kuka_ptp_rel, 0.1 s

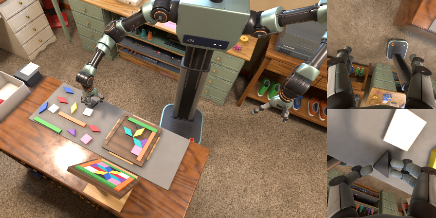R joints -10 55 72 59 -70 53, 341 -604 921, 0 1 -100, 35 -94 -1, 35, tips 0 -27 130, 12 26 131, -12 25 131. L joints -23 136 122 -61 47 -60, 411 361 1226, 0 0 -100, 0 -100 0, 126, tips 0 75 145, 12 -74 147, -12 -74 147. Torso joints 916. Base. Camera 1034 -94 2084, -54 -5 -84, -18 98 6

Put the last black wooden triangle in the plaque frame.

R: GRIP(28.9)
R: SET_thumb({thumb_x 0.0, thumb_y 5.9, thumb_z 0.0})
R: SET_index({index_x 0.0, index_y -4.6, index_z 0.1})
R: SET_middle({middle_x 0.0, middle_y -4.5, middle_z 0.1})
